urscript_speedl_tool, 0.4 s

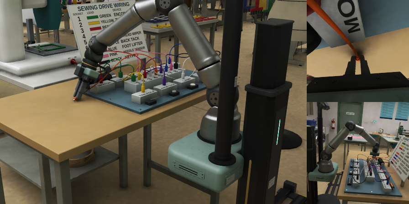R -305 519 1488, -37 89 -28, 61 0 -79, 12. Base. Camera 539, 0 34 94, 100 -1 0

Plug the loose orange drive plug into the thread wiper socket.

speedl(in_tool([-0.012, -0.004, -0.053, -0.01, 0.04, -0.02]), a=5)
rq_move(255)
set_base([0.000, 0.000, 0.000])
